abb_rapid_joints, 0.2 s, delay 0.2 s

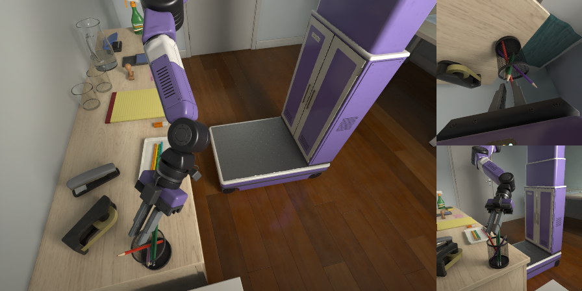R joints -46 71 -111 51 -152 50 -84, 668 711 134, 58 50 -64, -66 76 0, 18. Torso joints 512. Camera 512 894 649, -11 -62 -78, -98 19 -1
MoveAbsJ [-45.6,70.9,-111.1,50.8,-152.3,49.9,-84.5], vmax, fine, tool0;
g_MoveTo 17.6;
Set_torso [512.2];

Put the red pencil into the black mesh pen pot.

MoveAbsJ [-44.3,71.9,-111.2,54.4,-152.5,52.0,-83.8], vmax, fine, tool0;
